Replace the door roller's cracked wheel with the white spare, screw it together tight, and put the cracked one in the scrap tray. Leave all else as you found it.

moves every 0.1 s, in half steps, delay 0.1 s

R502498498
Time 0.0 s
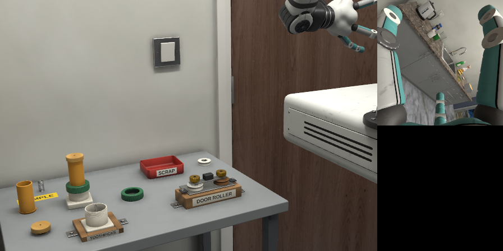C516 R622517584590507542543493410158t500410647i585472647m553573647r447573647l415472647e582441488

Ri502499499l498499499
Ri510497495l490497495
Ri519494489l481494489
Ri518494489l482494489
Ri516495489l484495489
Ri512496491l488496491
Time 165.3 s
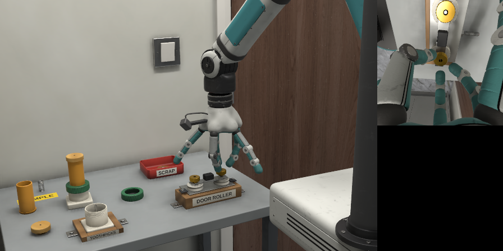C516 R515600529500600500536500593028t500478647i608465633m514518647r487518647l392465633e567472471

R502498500500406502500t500505500m496495499r503495499
R504498500500404500500t500505500m497496499r503496499
R502498498500404500500t500504498i501500500m497496498r503496498l501500500
R502498498500404500500t500513492i499501502m492489493r508489493l504501504
R502498500500404500500t500501500i500501501m499500500r499500500l499500500
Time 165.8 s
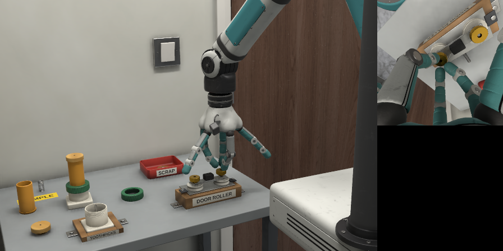C516 R514600529500600500450500587012t500486645i614463628m508511646r492511646l388464630e567472471

R502498500500402500500t500506497i497501503m496496497r503496497l502501502
R504498500500402500500t500510494i496501504m493492494r507493494l503501503
R504498498500404500500t500496503i500500499m501503502r499503502l498499498
R502498498500404500500t500497502i501500499m499501501r501502501l496499497
R502498500500404502500t500495503i497501502m500503501r499504502l500500499
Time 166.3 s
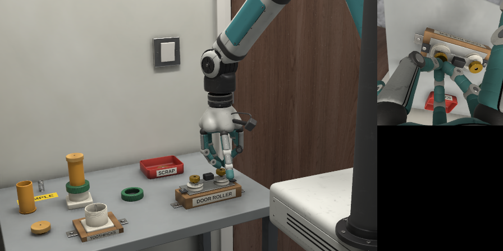C516 R515600529500600500401500512003t500492643i610464632m507507644r493507644l390464632e567472471

R502498500500404502500t500496502i502499498m501503501r499503502l498499498
R504498498500404500500m501503502
R502498498500402500500t500497502
R502498500500402500500
R502498500500404500500
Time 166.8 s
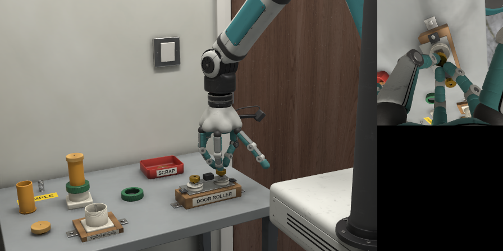C516 R514600529500600500431500427012t500486646i612463629m508511647r492511646l387463629e567472471

R504498498500404500500
R504498498500404500500
R502498500500404502500
R502498500500404502500
R502500500500410500500
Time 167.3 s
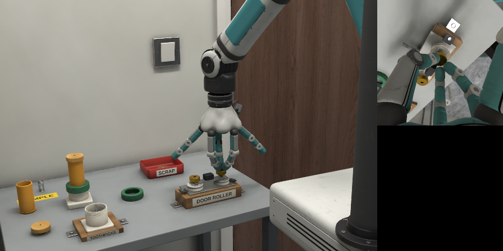C516 R515600529500600500516500401012t500486647i612463629m508511647r492511646l387463629e567472471

R502508498500444500500
R502514498500488500500
R504510500500542500500
R504508500500584500500
R504508500500602500500
